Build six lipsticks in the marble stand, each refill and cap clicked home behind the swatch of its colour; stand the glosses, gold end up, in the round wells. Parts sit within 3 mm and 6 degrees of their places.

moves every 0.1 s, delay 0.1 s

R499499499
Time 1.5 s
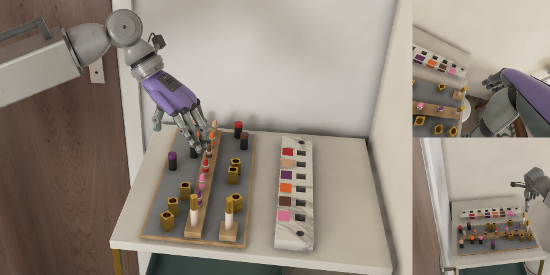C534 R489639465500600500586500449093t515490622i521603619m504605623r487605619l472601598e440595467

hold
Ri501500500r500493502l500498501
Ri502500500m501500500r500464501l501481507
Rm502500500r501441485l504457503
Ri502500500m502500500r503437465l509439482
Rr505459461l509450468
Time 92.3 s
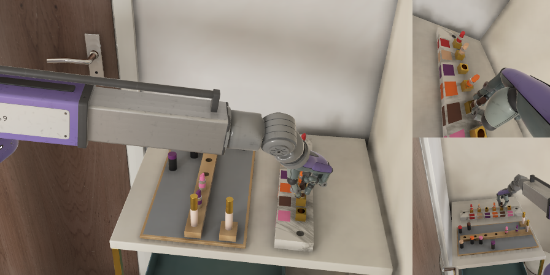C534 R555682474500600500580500560009t515533621i526559622m508556622r492529565l483531557e510629454

R498486500t500496500i500505501m502506500r501500500l500500501
R497474500t500491500i500511501m500512500r500500503l499501504
R493462501500499500500t499491500i498510501m499512500r499501506l500500506
R485459502500498500500t499495500i498505500m498506500r499501507l500500510
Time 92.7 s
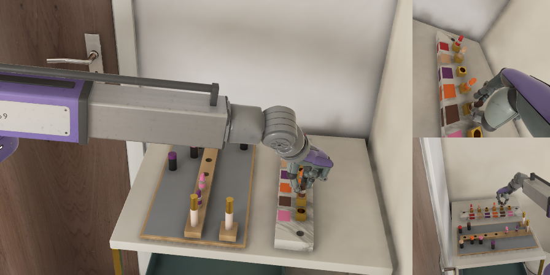C534 R555677474500600500580500560018t516530622i526564623m510562622r493529565l482531558e510624454

R465471506500495500500t499500500i499500499m497501500r499500504l500500506
R447487510500493500500t500503500r500501503
R438497513501492500500i500499500r500501503l500501502
R437500513501491501500l500501502
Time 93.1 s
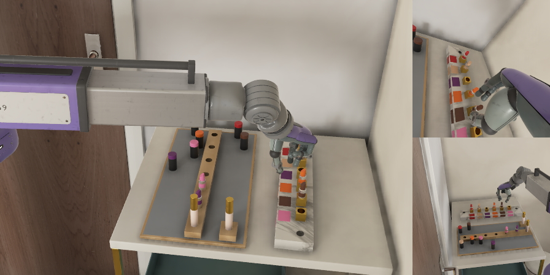C534 R542666477501600500576500565028t515526622i524569623m507568622r492530573l482531565e498614455

R436502513500491501500r499501503l500501502
R437505513500491501500r499500502l500501502
R440511512500492501500r500500502
R446516510500492501500r500500502l500500502
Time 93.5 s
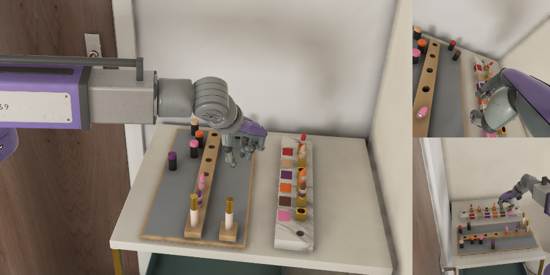C534 R517666483501600500567500574026t515527622i524568623m506568622r491531576l482532568e475615458

R460520508500494500500
R474521505500496501500l501500502
R487514502501497501500
hold
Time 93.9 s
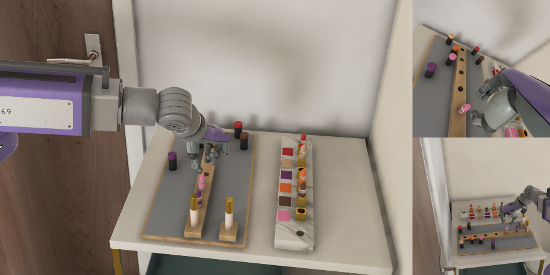C534 R500673486501600500561500579026t515527622i524568623m506568622r491531578l481532569e460621460

R499500499500500500500l500500501
hold
hold
R500511499t500503501i500495500m500498501
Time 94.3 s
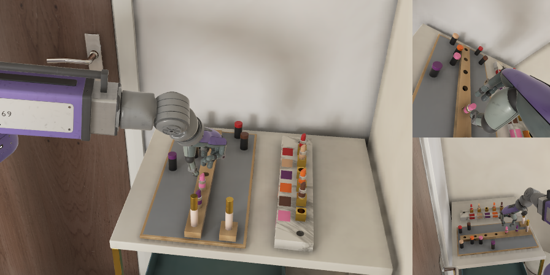C534 R498676487500600500560500580026t515527622i524568623m506568622r491531579l482532570e460622460

R500521499t500504500i500493499m500496500
R499523499t500504500i500493499m500496500
R499517499t500505500i500495499m500495500
R499509499t500504500m500495500
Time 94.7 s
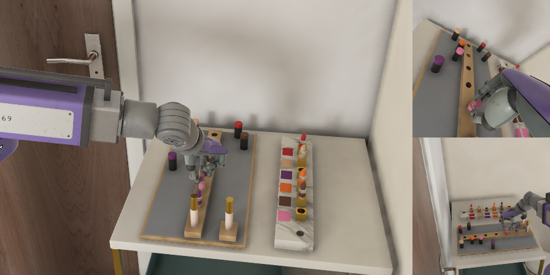C534 R499683487500600500560500580018t515530622i524562623m506565623r491531579l482532570e460627460

Rt500504500
Rt500504500m500495500
Rt500502500m500495500
Rt500499500m500500499
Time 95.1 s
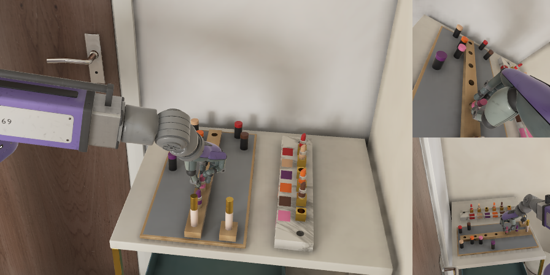C534 R498685487500600500560500580011t515534622i524560622m506561623r491531579l482532570e460629460

Rt500504499i500503501m500498499
Rt500510496i499500500m500496498r500499497l501500499
R500500499t501516494i499497499m499492497r500499496l502499496
Rt501515494i499495498m499491496
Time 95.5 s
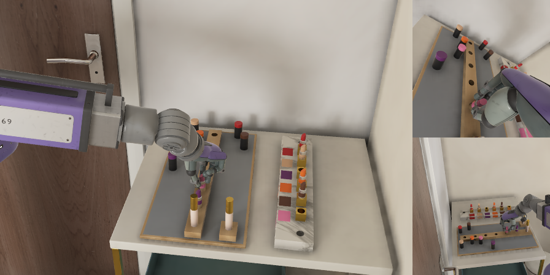C534 R498685487500600500560500580010t516535622i524562623m506560623r491531578l482532570e460629460

R500500499i499495499m499490496r500499496l502499496
Rt500510496i499496499m500491496r500499496l501499496
Rt499508497i499497499m500493497r500499496l501499496
Rr500499496l501499496
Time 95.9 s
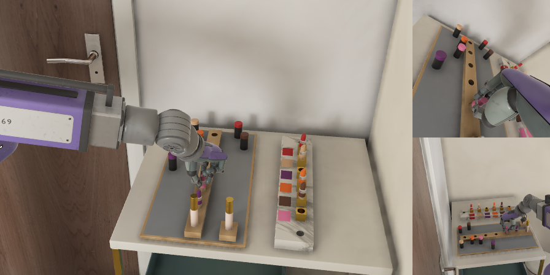C534 R499685487500600500560500580008t516537621i523561622m506560623r491530574l483531565e460629460

R499494499r500499496l501500496
R499484499r500499496
R506475496500501500500r500499496l500500498
R518470491500503500500r500499496l500500498
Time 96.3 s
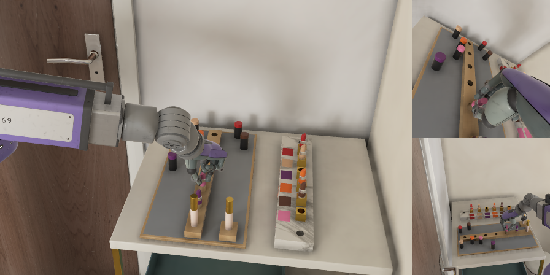C534 R499683487500600500560500580008t516537621i523561622m506560623r492529570l484530560e460627460

R532474485500505500500
R543481480500506500500i500498500r500500496l500501499
R550489477500507500500
R552493475500508500500t499510496i500496499m500492496l500501500
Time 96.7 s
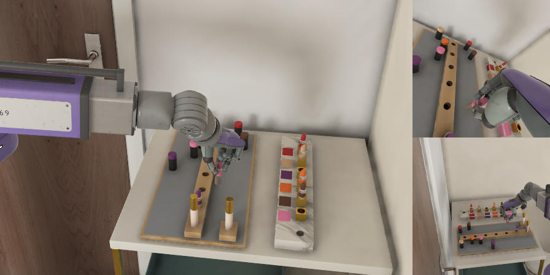C534 R511672481500600500565500576008t516537621i523561622m506560623r492528567l483530557e470619456

R552497476500508499500t499512496i499495499m500491496r500501497
R552499475500508499500
R550501476500508499500t500513495
R548502477500508499500
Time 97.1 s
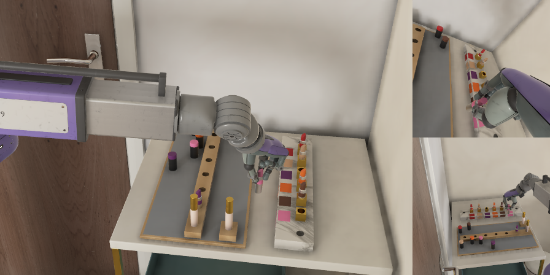C534 R533671471499600500573500569008t515537622i523560622m506559623r492529565l483531556e490618449

R542504481500506499500
R532506484500505499500
R520506490
R508503495499502499500
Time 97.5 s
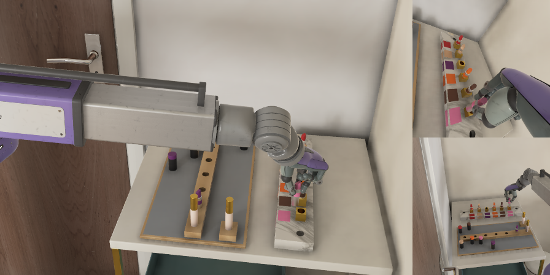C534 R551673463499600501579500562008t516537621i523560622m506560623r492529564l483531556e506620443

R501500499
hold
hold
hold
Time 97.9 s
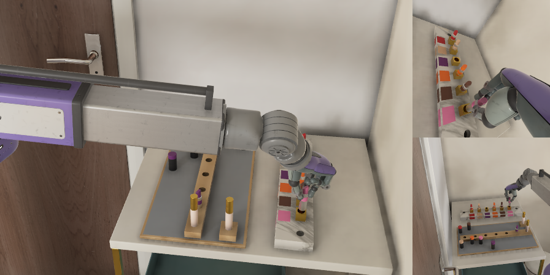C534 R553674462500600500580500560008t516537621i523560622m506560623r492529564l483531556e508621443

hold
R498498500
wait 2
Rt499512496
hold
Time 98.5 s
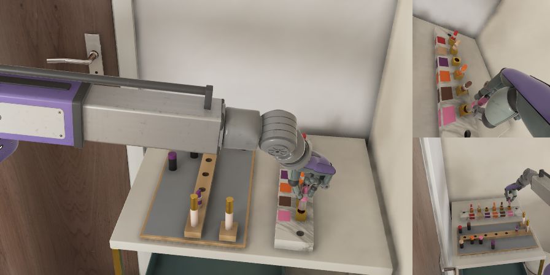C534 R553674462500600500580500560008t516537621i523560622m506560623r492529564l483531556e508621443

hold
R499500500
R499502500
R499503500
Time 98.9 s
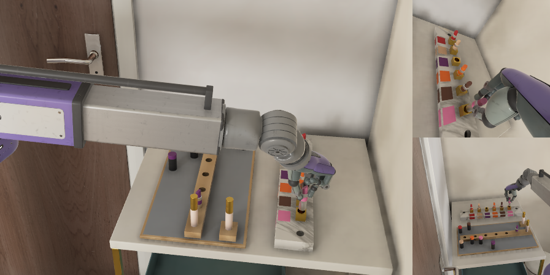C534 R553674462500600500580500560008t515537622i523560622m506560623r492529564l483531556e508621443

R499504500
R499504500
R499504500
R499504500
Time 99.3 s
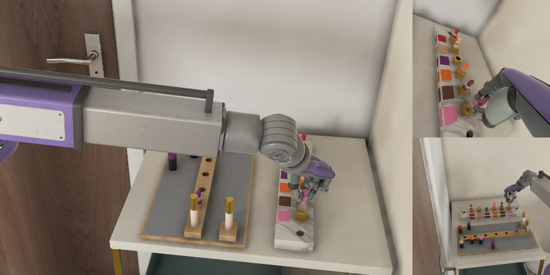C534 R553676462500600500580500560008t515537622i523560622m506560623r492529564l483531556e508623443

R499504499
R499503499
hold
hold
